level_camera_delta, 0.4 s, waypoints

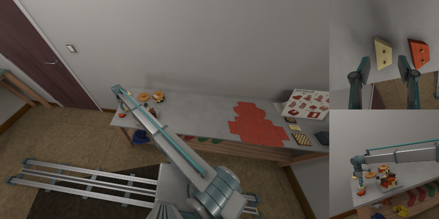R -386 840 665, 0 100 0, -35 0 -94, 51. Base. Camera 899, 0 80 60, 100 0 0

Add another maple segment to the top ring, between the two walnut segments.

R497536501500498500500
